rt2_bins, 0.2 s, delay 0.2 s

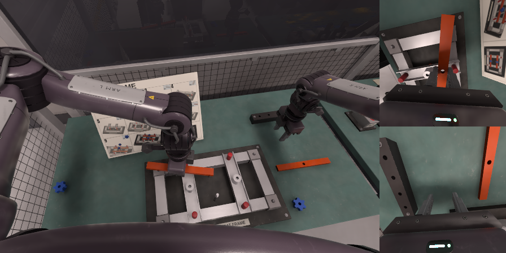R 564 -364 42, 0 0 -100, -98 -19 0, 48. L 362 46 114, 0 1 -100, 100 -6 0, 24. Base. Head 3 56. Camera 129 2 711, 56 3 -83, 4 -100 0

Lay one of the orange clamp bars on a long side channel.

0 128 128 128 128 128 128 144 132 98 126 128 127 147 255 128 128 128 128 128
